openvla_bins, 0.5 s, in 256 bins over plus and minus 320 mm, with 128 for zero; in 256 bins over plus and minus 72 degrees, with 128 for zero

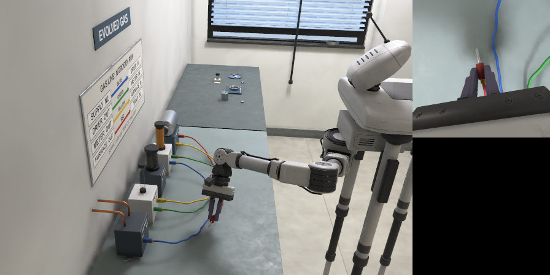R 27 292 1418, -19 98 0, -94 -18 30, 15. Base. Camera 1812, 2 -89 -46

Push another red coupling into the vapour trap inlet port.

113 103 142 127 171 150 1 128 128 128
